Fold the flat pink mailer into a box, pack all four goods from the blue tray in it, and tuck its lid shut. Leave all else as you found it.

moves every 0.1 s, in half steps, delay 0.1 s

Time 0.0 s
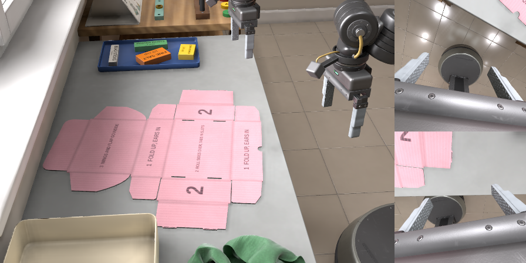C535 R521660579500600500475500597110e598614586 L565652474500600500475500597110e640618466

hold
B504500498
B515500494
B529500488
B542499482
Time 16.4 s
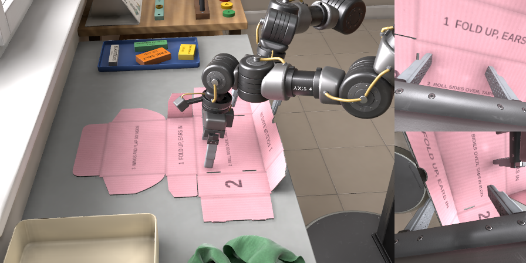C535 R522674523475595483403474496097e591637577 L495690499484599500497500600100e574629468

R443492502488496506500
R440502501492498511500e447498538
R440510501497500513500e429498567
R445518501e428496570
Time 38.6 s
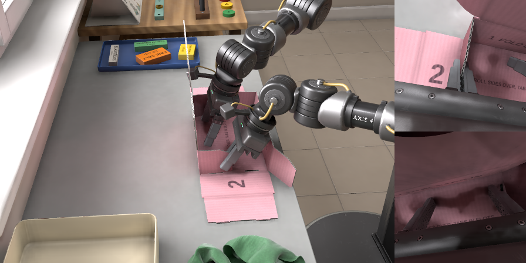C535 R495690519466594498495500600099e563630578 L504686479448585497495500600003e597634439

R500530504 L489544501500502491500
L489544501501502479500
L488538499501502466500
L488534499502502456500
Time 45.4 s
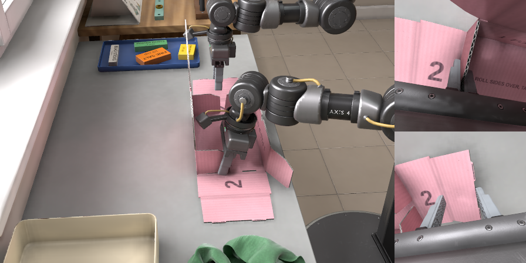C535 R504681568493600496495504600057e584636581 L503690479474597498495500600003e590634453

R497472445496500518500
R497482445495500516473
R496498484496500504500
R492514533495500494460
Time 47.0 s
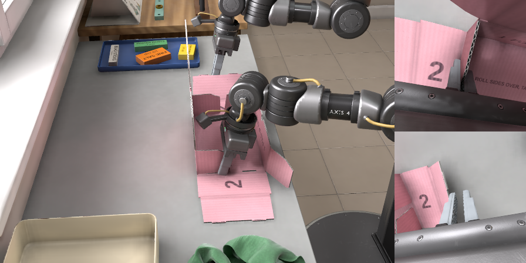C535 R502678574476596488496512599028e591636572 L503690479474597499495500600003e590635453

R498450452501502511500
R497450437502502513521
R497458423505500513500
R497472414504500512522
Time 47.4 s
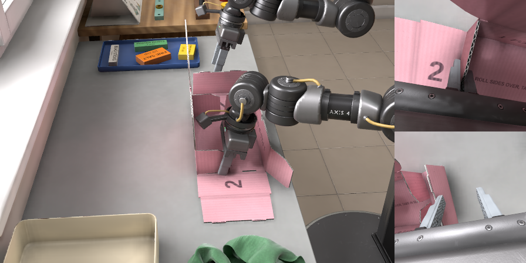C535 R503669566469595489496510599066e594637578 L503690479474597499495500600003e590635453

R497496414
R497516414
R499532422
R499540431499498498492
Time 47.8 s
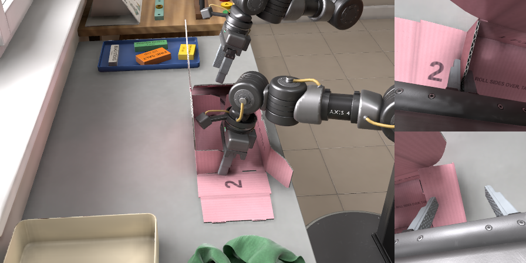C535 R503667548464593491496508600088e586636591 L503690479474597499495500600003e590635453

R498542447503498496500
R499538462507500496474
R498528474
R498522479504498498482
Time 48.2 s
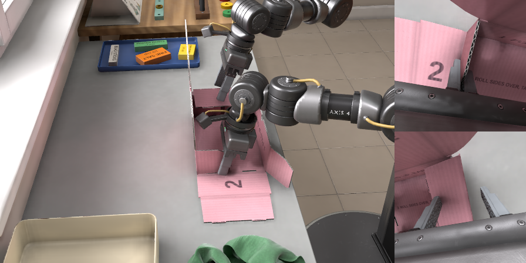C535 R504674538465593494496505600059e579635593 L503690479474597499495500600003e590635453

R496528484
R497538490499498498493
R496542497499500498500
R495544503500500500488
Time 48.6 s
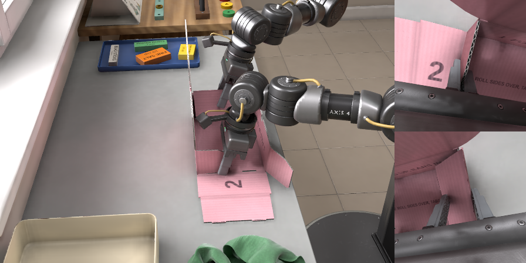C535 R504678535465594494495505600041e579635592 L503690479474597499495500600003e590635453

R492540506500500504500
R488536504499500512490
R482530509505500520469
R479520511509500527500
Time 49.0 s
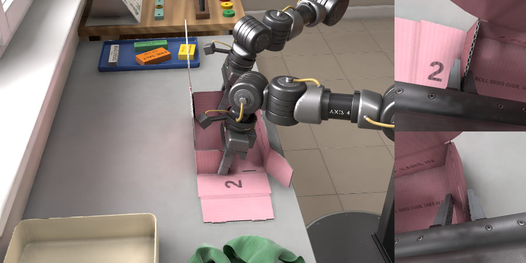C535 R504683537462592494495504600025e579635594 L503690479474597499495500600003e590634454

R479514502505500520500
R481512498501500511500
hold
hold
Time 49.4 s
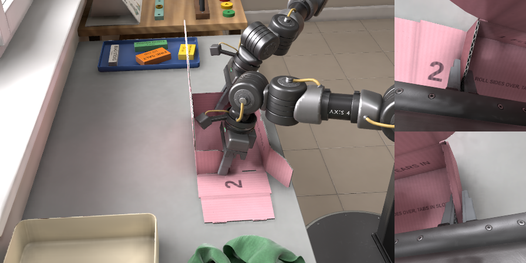C535 R503685539452587498495499600008e571631603 L503690479474597498494500600003e590634453

hold
hold
R486524498499502507507
R483536497498502510500e485494505
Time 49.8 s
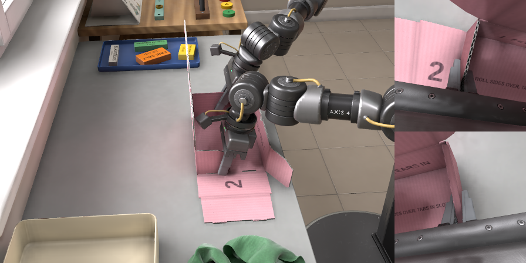C535 R503685539451587498495499600008e571631603 L503690479474597498495500600003e590634453

R481548498499502512500e484496504
R484548499501500506507
R486544498
hold
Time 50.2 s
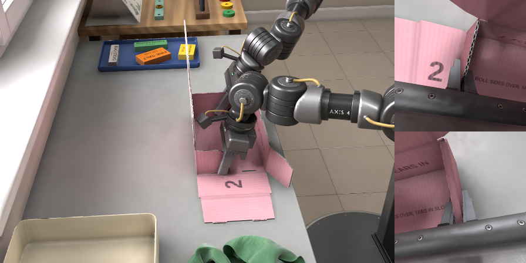C535 R502687539447585498495500600010e569631605 L503690479474597498495500600003e589634454

hold
R486538498500500504500
hold
hold
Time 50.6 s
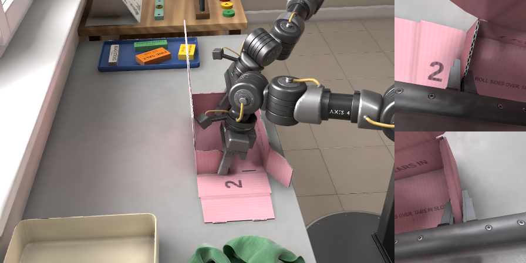C535 R502688539447585498495500600009e569631605 L503690479474597498495500600003e589634454

hold
hold
hold
hold
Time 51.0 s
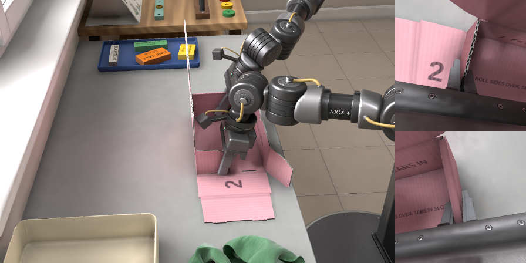C535 R502688539448585498496500600009e569631604 L503690479474597498495500600003e589635454

hold
hold
hold
hold
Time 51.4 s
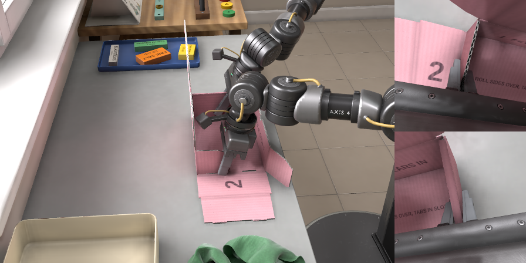C535 R502688539448585498496500600010e569631604 L503690479474597498495500600003e589635454

hold
hold
hold
hold
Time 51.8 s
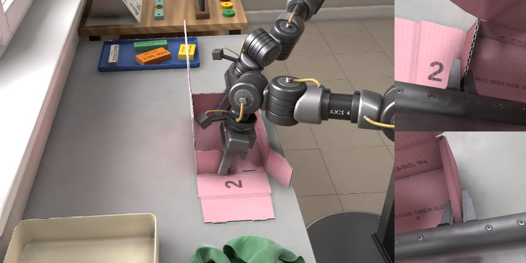C535 R502688539448585498496500600010e569631604 L503690479474597498495500600003e589635454

R483530497501498506504 L502516499501500497521
R483526497 L502504499
R483524497 L502502499
L500494500
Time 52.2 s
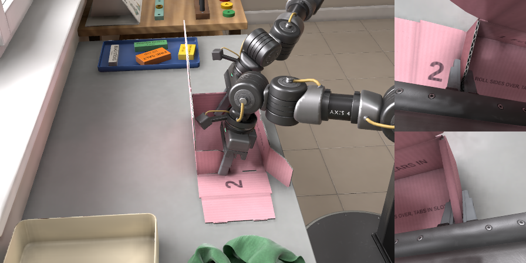C535 R502688539448585497494500600010e569631605 L504690479475597498494500600010e590635453

L499460498499506498500
L504424496496512500493
L520418490490530503500
L537434484485548505500
